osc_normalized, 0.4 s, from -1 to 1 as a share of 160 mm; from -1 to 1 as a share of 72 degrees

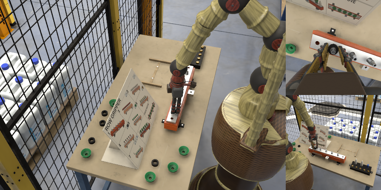R 394 129 933, 1 0 -100, 67 -74 1, 33. Base. Camera -142 1054 2136, 44 -54 -72, -79 -61 -2

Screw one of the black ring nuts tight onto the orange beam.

[0.001, -0.003, -0.001, 0.006, -0.002, -0.646, 0.66, 0.000, 0.000, 0.000]
